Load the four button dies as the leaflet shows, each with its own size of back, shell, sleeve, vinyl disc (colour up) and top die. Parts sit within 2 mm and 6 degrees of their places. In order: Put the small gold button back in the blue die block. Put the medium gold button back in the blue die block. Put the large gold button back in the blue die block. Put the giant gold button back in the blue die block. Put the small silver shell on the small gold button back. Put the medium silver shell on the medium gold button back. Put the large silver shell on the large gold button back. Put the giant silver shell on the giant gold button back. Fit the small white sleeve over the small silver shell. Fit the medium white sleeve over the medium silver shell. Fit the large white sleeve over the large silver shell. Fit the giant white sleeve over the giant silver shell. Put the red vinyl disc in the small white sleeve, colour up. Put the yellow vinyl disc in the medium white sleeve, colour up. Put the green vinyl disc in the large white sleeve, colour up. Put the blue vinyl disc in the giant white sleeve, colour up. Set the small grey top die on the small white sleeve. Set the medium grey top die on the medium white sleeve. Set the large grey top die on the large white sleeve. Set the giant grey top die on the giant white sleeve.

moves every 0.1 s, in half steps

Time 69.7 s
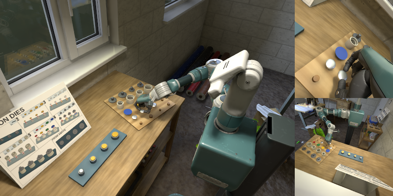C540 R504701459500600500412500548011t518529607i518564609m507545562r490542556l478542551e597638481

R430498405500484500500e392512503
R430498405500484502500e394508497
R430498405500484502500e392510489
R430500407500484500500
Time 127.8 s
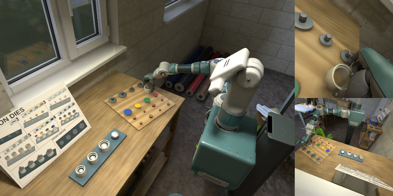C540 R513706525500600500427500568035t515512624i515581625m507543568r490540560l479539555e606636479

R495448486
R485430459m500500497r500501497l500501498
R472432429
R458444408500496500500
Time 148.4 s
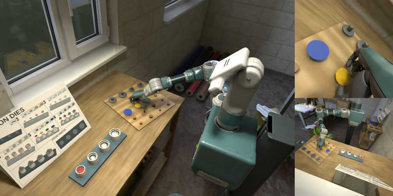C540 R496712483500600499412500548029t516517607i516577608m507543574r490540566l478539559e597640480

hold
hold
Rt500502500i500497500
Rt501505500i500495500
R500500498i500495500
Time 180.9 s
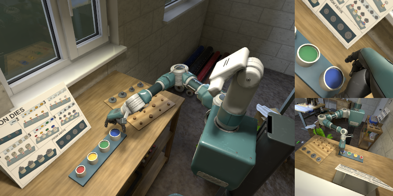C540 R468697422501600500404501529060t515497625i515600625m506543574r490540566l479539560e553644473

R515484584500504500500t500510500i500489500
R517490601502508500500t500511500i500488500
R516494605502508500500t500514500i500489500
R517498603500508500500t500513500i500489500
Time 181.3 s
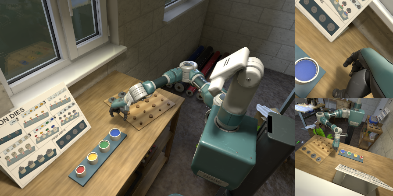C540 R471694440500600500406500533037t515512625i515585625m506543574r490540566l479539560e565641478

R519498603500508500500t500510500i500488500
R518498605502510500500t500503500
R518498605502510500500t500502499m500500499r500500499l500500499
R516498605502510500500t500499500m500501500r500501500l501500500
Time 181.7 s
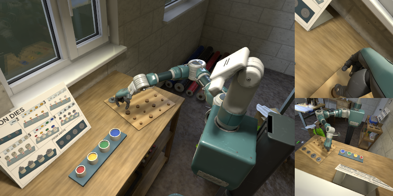C540 R475694464500600500408500539020t515523624i515572626m506543574r490540566l478539559e576640480

R517500603500508500500t501500500i500498500
R519500603500508500500t501505499i501494499m500500499r500500499l500500499
R519500603502508500500t501500500i500499500m500500501r500499500l500499500e528490503
R519498603502510500500t500504499i500496499m500500499r500500499
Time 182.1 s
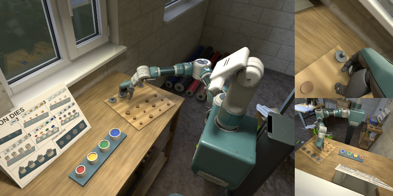C540 R478694486500600500410500544016t516525624i516568625m506544573r490540565l479539559e583638481

R518498605502510500500t499500500i499501500m500500501r500500501l500500501
R519502603502510500500t500502500i500498500r500501500
R519504603502508500500t500505499i501495499m500500498r500501498l500501498
R517508601502508500500i501494499m500500497r500500497l501500497
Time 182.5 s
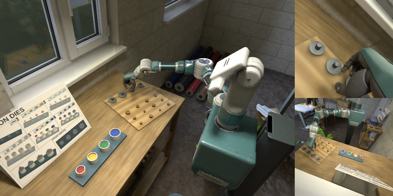C540 R482695507500600500414500550013t515527624i516566625m507543574r490541565l478539559e584638481

R517512594502506500500t500498501i500502501m500500501r500500501l501500500
R513520573500504500500i499505501r500500502l500500502
R509522549500504500500r500500502l500500502
R505516524
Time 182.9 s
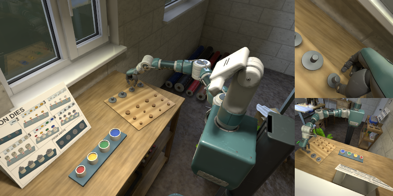C540 R484698524500600499415500553016t515525624i515568625m507543574r490541566l479539559e582640481

hold
hold
hold
hold
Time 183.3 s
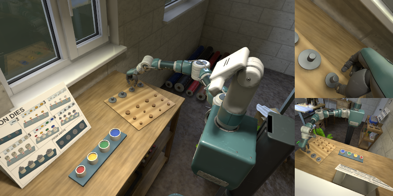C540 R484699525500600500416500554016t515525625i515569625m507543575r490540566l479539560e581640481

hold
R501512496
R499524494
R499532494
R501528496t500504500i500498500
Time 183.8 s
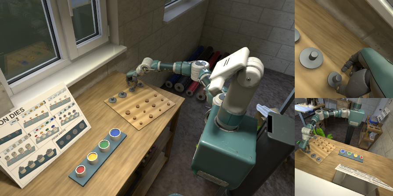C540 R484703524500600500416500554016t515525625i515569625m507543575r490540566l479539560e580642481

R503522497t500506500i500496500
R501514496t500506500i500496500
R501506496t500505500i500495500
Rt500505500i500495500
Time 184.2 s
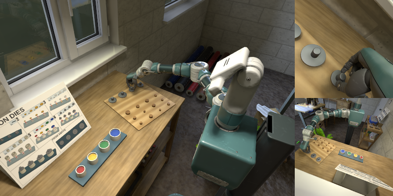C540 R484707524500600500416500554009t515531625i515564625m507543575r490540566l479539560e580643480

Rt499500500i500495500
Rt500499500i501495500
Rt500506498i501495498m500500499
Rt501513496i501491497m500500497r500500497l500500498
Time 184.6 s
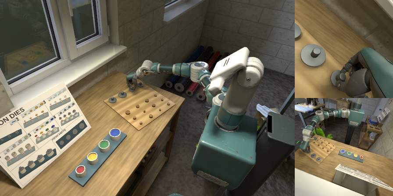C540 R484707524500600500416500554006t515531625i516561626m507544574r490540566l479539560e580643480

Rt502518494i502488495
Rt502516495m500500497r500500497l501500497
Rm500500497r500500497
Ri502487496m500500497r500500497l501501498
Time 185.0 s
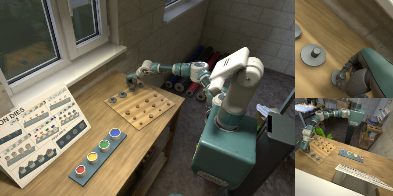C540 R484707524500600500416500554004t515533624i516561625m507544571r490540563l479539557e580643480

Rm500500497r500500497l501500498
Rm500500497r500500497l500500498
hold
R501496496t502514496m500500497r500501497l500500498
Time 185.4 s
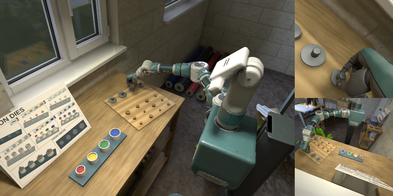C540 R484707524500600500416500554004t515534624i516561625m507544567r490540560l479540554e580643480

hold
Rm500500497l500501498
hold
Rm500501498r499501499
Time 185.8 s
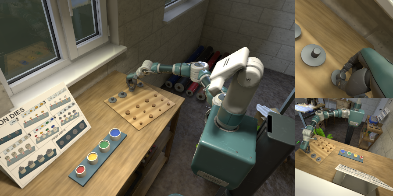C540 R484707524500600500416500554004t516534624i516561625m507544564r490541557l479540552e580643480

R501484496
R499460494i502486495r500501499l500501499
R495438476
R487424450
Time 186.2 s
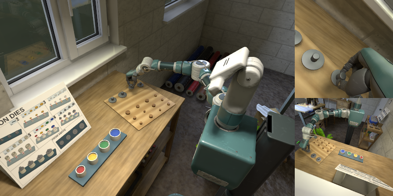C540 R483699522500600500416500554005t516534624i516561625m507545563r490542556l478541551e581641481

R477430425500498500500
R469446404500496500500e496480501
R468468394500494500500e492486500
R469480390500492500500e488492499
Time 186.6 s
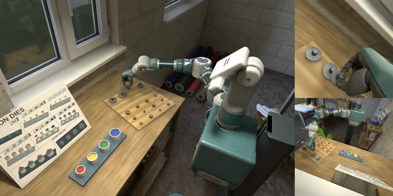C540 R477689503499600501414499551005t516534624i516561625m507545563r490542556l478541551e582637481

R469488390500490500500e478496499
R467494387500490500500
R467496387498488500500
R467498387498488500500
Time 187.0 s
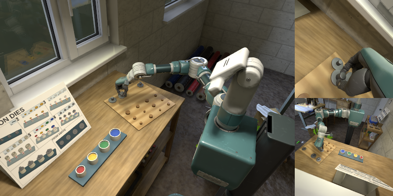C540 R471688480500600500410500545005t516534624i516561625m507545563r490542556l478541551e576636481

R469498388500488500500
R469498388500488500500
R467498387498488500500
R467498387498488500500
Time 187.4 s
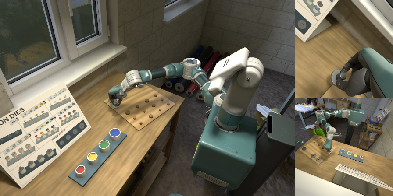C540 R465689461500600500408500538005t516534624i516561625m507545563r490542556l478541551e567637479

R467498387500486500500
R469496390500486502500
R469498388500488502500
R469498388500488500500
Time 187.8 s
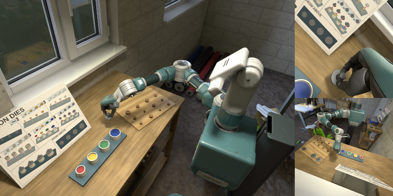C540 R458689436499600500404499529005t516534624i516561625m507545563r490542556l478541551e554639474

R469498388500488500500e428496464
R467498389500488500500e429498461
R469498390500488500500
R469498388500488500500
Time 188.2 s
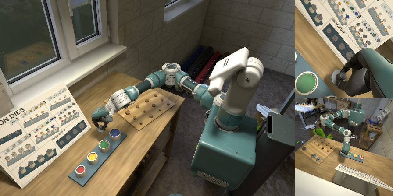C540 R451689414500600500402500520005t516534624i516561625m507545563r490542556l478541551e539639466

R469496388500488502500
R469498388500488502500
R469498388500488500500
R469498390500490500500
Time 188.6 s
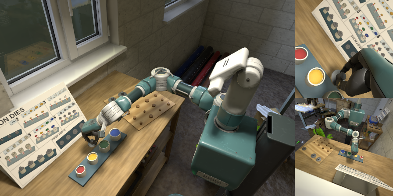C540 R445689394500600500401500513005t516534624i516561625m507545563r490542556l478541551e525639454

R469498390500490500500
R468498392500492502500
R472498401500494502500
R478498419
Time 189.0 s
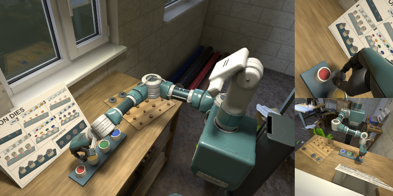C540 R438689370500600500400500507005t516534624i516561625m507545563r490542556l478541551e513639438

R488498448500498500500
R495498476
hold
hold
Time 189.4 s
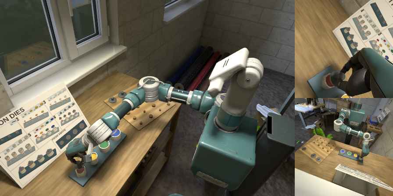C540 R437689366500600500400500506005t516534624i516561625m507545563r490542556l478541551e510639432

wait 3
R502500500
hold
hold
R500500498
hold
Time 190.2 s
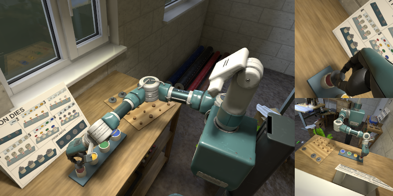C540 R437689366500600500400500506005t516534624i516561625m507545563r490542556l478541551e511639432

R500502498
R500514498
R498530500
R498536500
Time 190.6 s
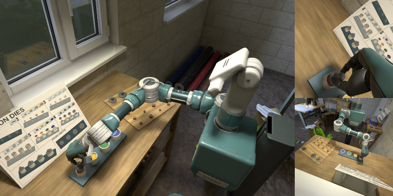C540 R436692366500600500400500506005t516534624i516561625m507545563r490542556l478541551e511641432

R499530498
R501522496
R502516499t501510497i501490497r500501500
R502510499t500504499i500497499
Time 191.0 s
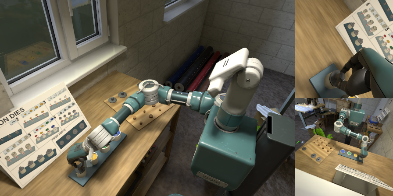C540 R436697366500600500400500506005t516533624i516561625m507545563r490542556l478541551e511644431

R502508499t500499500i500501500r500499500
Rt500499500i500501500r500499500
R500504498t500498500i500502500
Rt500498500i500502500
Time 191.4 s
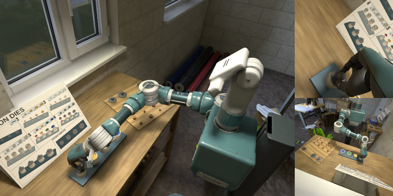C540 R436699366500600500400500506008t516531625i515563625m507545563r490542556l478541551e511644431

Rt500494500i500505500m500500502r500500501l500499501
Ri500503500m500500504r500498503l501498503
Rt500497500m500500506r500499506l501498505
R502494500m499500506r500499504
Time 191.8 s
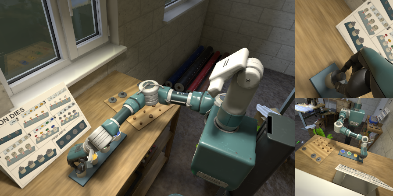C540 R436699366500600500400500506015t516526625i515567625m507545567r491540559l479539554e511644431

R504476507t499500500m499501504r500500503
R509458521t499499500i499502500m500500502r500500502l500500502
R520452552m500500502
R531460586500502500500i500501500r500500502l500500502e540484573
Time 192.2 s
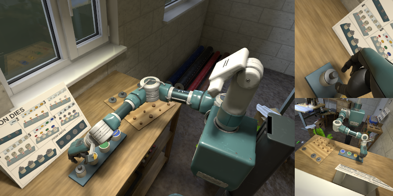C540 R438692371500600500400500506016t515526625i515568625m506545571r491540563l479539557e513640436

R539472606500506500500m500500502r500500502l500500502e554494585
R542484609500508500500
R542492609500510498500r499500502l500500502
R540494608500512498500m500499501
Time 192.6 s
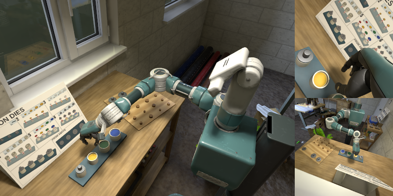C540 R446688393499600500401499511016t515526625i515569625m506545573r490540565l478539559e525639454

R540498608500514498500
R542500609500514500500m500499501
R542500609500516500500
R542500609502516499500
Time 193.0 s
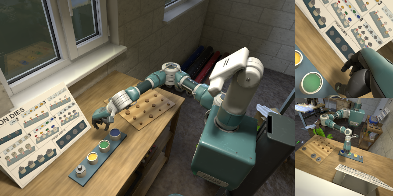C540 R453688413499600500402499520016t515525625i515569625m506544574r490540566l478539560e540638467

R540500608502518499500
R540500608500518498500
R542500609500516500500
R542500609500516500500
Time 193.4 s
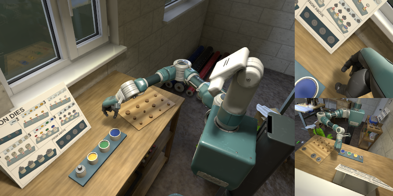C540 R462688438500600500406500533016t515525625i515569625m506543574r490540566l478539560e556638475

R542500609502516500500
R540498608502518499500
R540498608500518498500
R540498608500518500500
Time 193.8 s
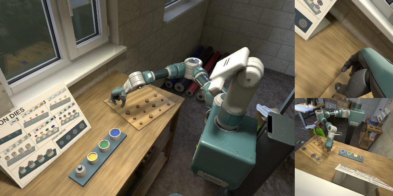C540 R470688461500600500410500544016t515525625i515569625m506543574r490540566l478539560e571637480

R542500609500516500500
R542498609502516500500
R542498609502516500500
R542498609500516498500
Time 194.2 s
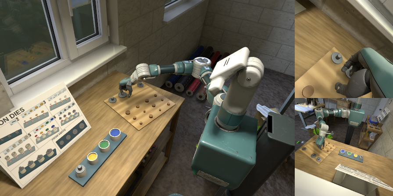C540 R478688481500600500415500553016t515525625i515569625m506543574r490540566l478539560e582636481

R542500609500518498500
R540500608502518500500
R542500609502518500500e527492500
R542500607502516500500
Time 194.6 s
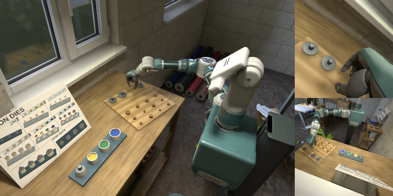C540 R486688504500600500422500563016t515525625i515569625m506543574r490540566l478539560e589636481

R542502609502516500500
R541510606500514500500
R539522604500512500500
R537534593502508500500
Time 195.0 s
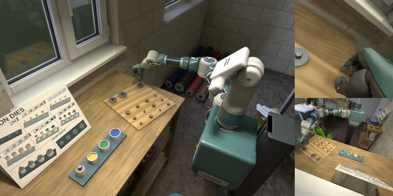C540 R495690529500600499430501571016t515525625i515569625m506543574r490540566l478539560e590636481

R527546566502506499500
R517546539
R507532514
hold
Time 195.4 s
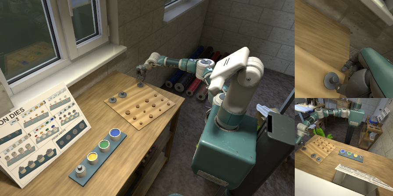C540 R499699539501600500432501573016t515525625i515569625m506543574r490540566l478539560e587639481

R501498496
hold
hold
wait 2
R499496494
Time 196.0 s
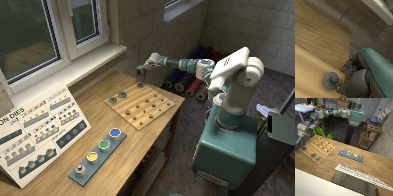C540 R499699539500600500432500573016t515525625i515569625m506543574r490540566l478539560e587639481

hold
hold
hold
R503512497
R503526497500500502500
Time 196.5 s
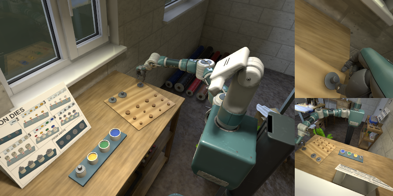C540 R499700539500600500432500573016t515525625i515569625m506543574r490540566l478539560e587639481

R503534497
R501530496t500503500i499497500
R501520496t500506500i500495500
R501514496i500495500
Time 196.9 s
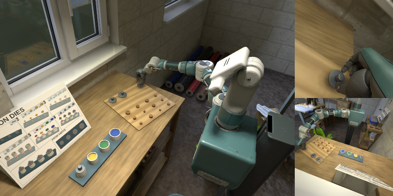C540 R499706539500600500432500573012t515528625i515566626m507543574r490540566l478539560e587641481

Rt500505500i500494500
Rt500505500i500495500
Rt500500499i500494500
Rt500502499i500498499
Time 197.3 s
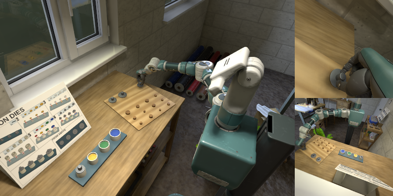C540 R499707539500600500432500573006t515532625i515562626m507543574r490540566l478539560e587642481

Rt501507498i501493498m500500499r500500499l501500499
Rt502514496i502489496m500500497r500500497l501500497
Rt501516495i502486495
Rm500500497r500500497l501500497
Rm500500497r500500497l501500497
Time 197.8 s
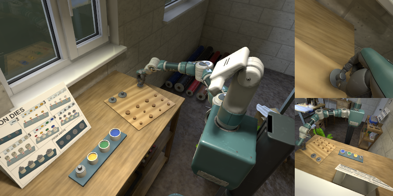C540 R499707539500600500432500573004t515533624i516560625m507544571r490540563l479539557e587642481

Rm500500497
R501492496t502514496m500500497r500500497l500500498
R499472494m500500497r500501497l500500498
R498446489
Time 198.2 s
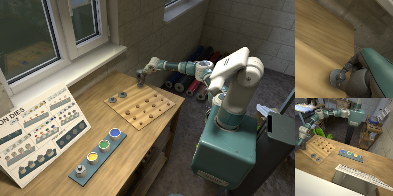C540 R499706539500600500432500573004t515533624i516560625m507544567r490540559l479539554e587641481

R492422471500496500500m500500497r500501498l500501498
R483412451500492500500
R474422426500490500500
R467440406500488500500m500501498r500501499l500501499
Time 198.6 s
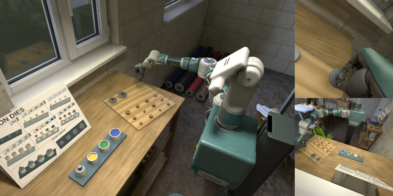C540 R496690530499600500429500570004t515533624i516560625m507544564r490541557l478540552e590636481

R465462395500486500500e504484501
R462474390500484500500
R463488388498484500500r500501499l500501499
R461494386498484500500
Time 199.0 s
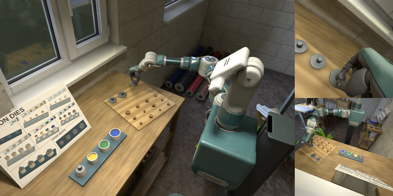C540 R488684509500600500422500562005t515533624i516560625m507545563r490542557l478541551e590634481

R463496388498484500500
R463496386500484500500
R463498386500484500500
R463500386500484500500
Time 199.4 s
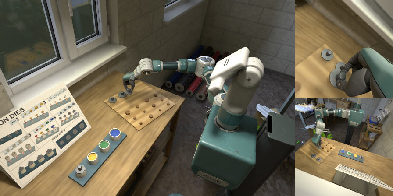C540 R482684489500600500416500555005t515533624i516560625m507545563r490543556l478542551e585635481

R463498388498482500500e455498498
R463498388498482500500
R463496386500484500500
R463496386500484502500
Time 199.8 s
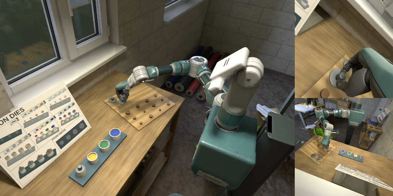C540 R473685464500600500410500543005t515533624i516560625m507545563r490543556l478542551e574635480

R461496386500484502500
R463498388498484500500
R463498386500484500500
R463498388500484500500
